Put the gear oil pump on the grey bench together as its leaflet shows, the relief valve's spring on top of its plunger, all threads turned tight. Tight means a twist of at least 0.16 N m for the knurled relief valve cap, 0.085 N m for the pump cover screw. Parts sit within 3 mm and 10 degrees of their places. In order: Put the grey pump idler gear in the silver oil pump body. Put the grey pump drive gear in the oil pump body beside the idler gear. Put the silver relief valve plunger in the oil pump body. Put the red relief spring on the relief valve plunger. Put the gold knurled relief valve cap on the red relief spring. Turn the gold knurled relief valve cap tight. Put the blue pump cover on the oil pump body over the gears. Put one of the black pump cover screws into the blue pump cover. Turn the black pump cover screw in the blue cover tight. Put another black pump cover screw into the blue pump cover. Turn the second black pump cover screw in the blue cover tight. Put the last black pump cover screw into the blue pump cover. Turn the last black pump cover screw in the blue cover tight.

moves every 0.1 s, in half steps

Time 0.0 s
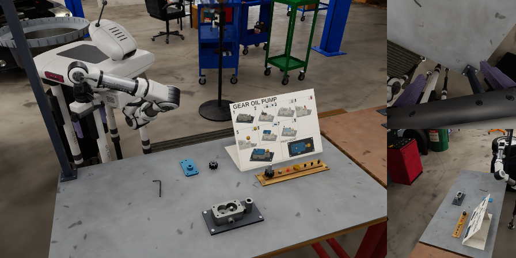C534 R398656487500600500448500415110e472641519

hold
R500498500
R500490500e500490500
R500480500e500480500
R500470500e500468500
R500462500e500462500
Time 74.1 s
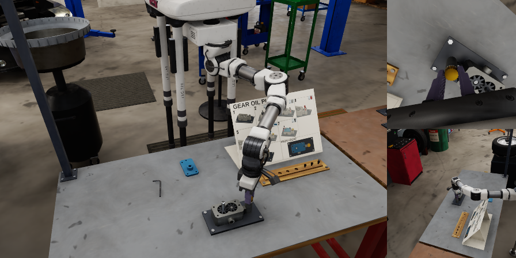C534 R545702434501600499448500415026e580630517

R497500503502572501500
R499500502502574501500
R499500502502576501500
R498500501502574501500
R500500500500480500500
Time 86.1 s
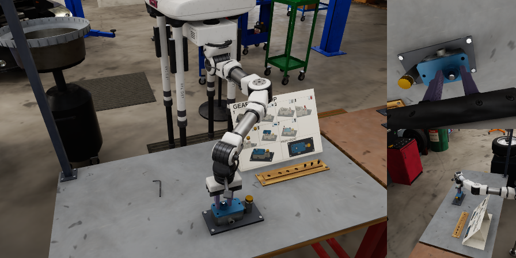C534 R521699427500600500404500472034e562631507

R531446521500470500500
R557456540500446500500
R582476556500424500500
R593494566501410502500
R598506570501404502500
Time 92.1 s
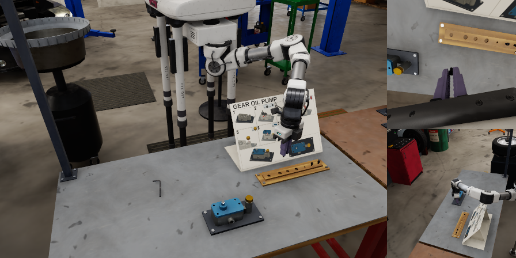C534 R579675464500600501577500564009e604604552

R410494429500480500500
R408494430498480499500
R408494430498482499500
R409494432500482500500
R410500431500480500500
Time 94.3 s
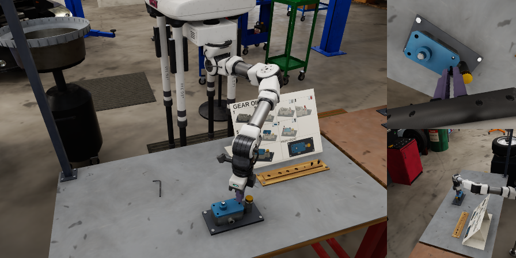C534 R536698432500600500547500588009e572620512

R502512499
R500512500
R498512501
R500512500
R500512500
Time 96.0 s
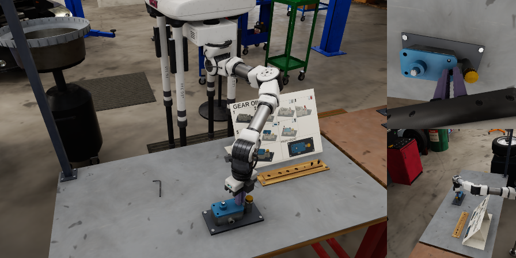C534 R536702431500600500583500556009e572624512

R500500500502618501500
R500500500501618502500
R500500500501618502500
R500500500501618502500
R500500500500618500500
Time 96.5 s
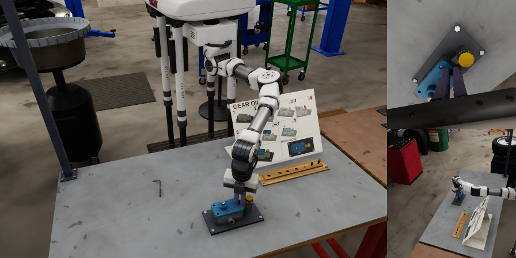C534 R536702431500600500591500458009e573627512

R500500500500618500500
R502500499501618502500
R502500499501618502500
R502500499501618502500
R502500499500618500500
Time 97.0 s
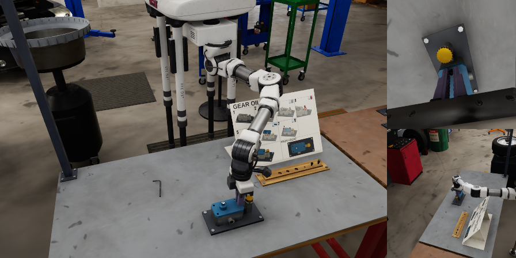C534 R536702432500600500512500401009e573629513

R502500499500618500500
R502500499501620502500
R502500499501620502500
R502500499501618502500
R501500498498618501500
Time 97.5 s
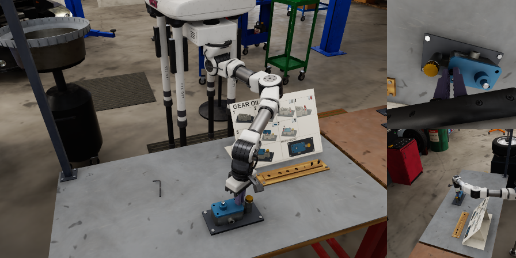C534 R536702432499600501422500438009e574631513

R499500498498618501500
R499500498498618501500
R499500498500610500500
R499500498500574500500
R499500498500532500500
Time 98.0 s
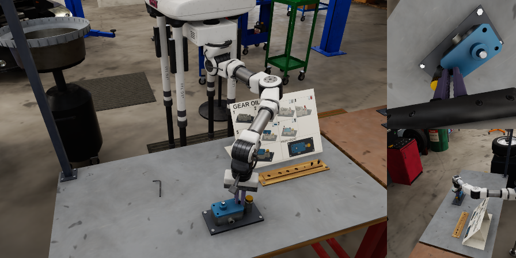C534 R536702432500600500403500524009e574632513

hold
hold
R499500498498500501510
R499500498498500501508
hold
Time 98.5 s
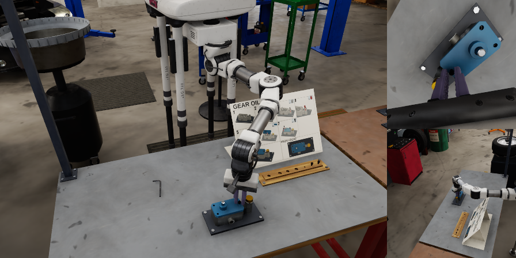C534 R536702432500600500404500527019e574632513

hold
R498500501500490500500
R498500501500450500500
R500500500500406500500
R500500500500378500500
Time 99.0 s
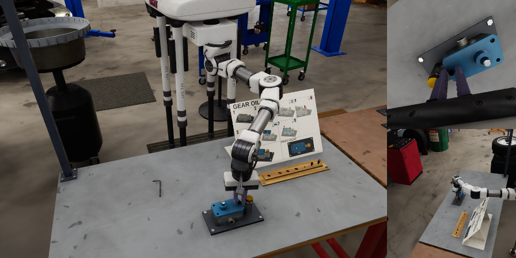C534 R536702431500600500401500485017e574631513

R500500500500372500500
R500500500499370498500
R500500500499372498500
R500500500499372498500
R500500500500372500500
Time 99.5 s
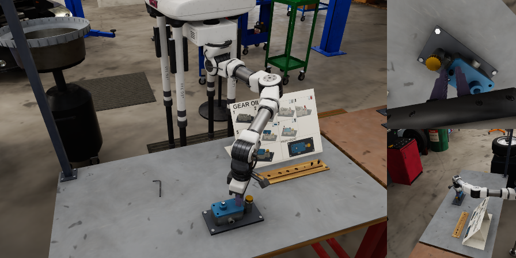C534 R536702432500600500469500405017e574630513

R500498500500370500500
R500498500500370500500
R500500500499372498500
R500500500499372498500
R500500500499372498500
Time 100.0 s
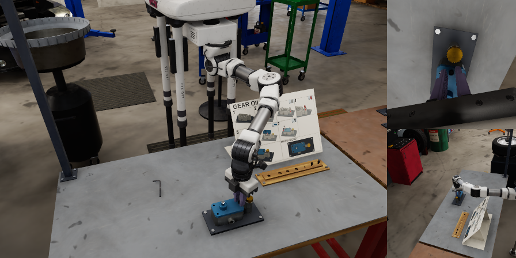C534 R536702431500600500571500430017e573628512

R500498500499370498500
R500500500499370498500
R500500500499372498500
R500500500500372500500
R500498500498372501500e498482499
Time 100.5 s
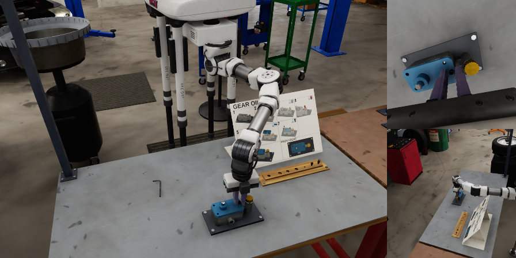C534 R536702431499600501595500533017e572626512

R500498500499370498500
R500498500499372498500
R500502500499372498500
R500500500499372498500
R500498500499370498500
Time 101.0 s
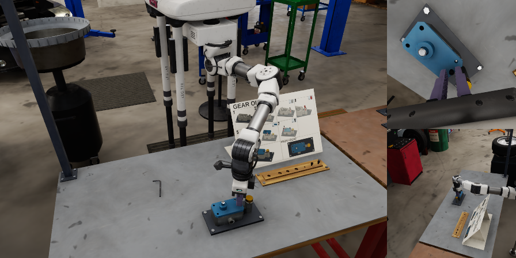C534 R536702431500600500513500599017e571622512

R500498500500370500500
R501500502500372500500
R500500500499380498500
R500500500499420498500
R498500501500466500500
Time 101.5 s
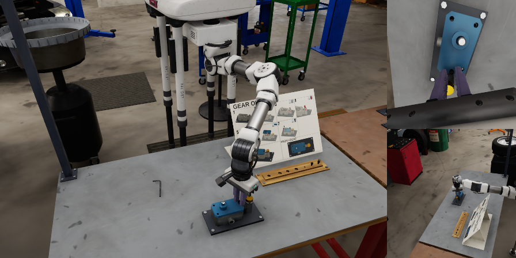C534 R536702431500600500430500572017e570618512

hold
hold
R500500500500500500484
hold
hold
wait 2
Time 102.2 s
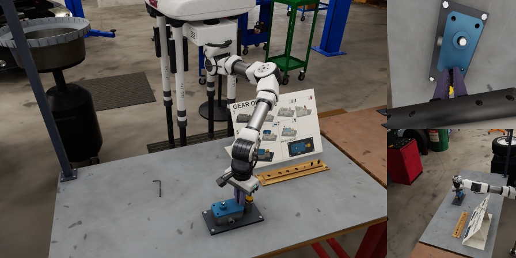C534 R536702432500600500430500571009e570618512

hold
R500500500500508500500
R500500500500550500500
R500500500501596502500
R500500500501622502500
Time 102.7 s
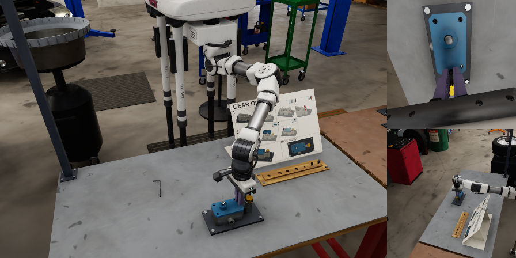C534 R536702432500600500465500594009e570619512

R500500500501626502500
R500500500500628500500
R500500500500628500500
R500500500501628502500
R500500500501628502500
